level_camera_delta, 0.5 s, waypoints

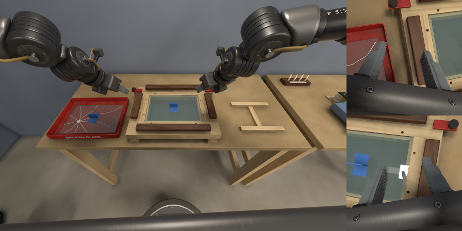R 138 351 444, -19 83 52, 94 0 34, 54. L -226 352 437, 21 82 53, 93 0 -36, 54. Base. Head -2 50. Camera 519, 0 77 64, 100 0 0

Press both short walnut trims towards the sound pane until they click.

R540490497500540500500 L551487505500458500500 B500500500 E500500
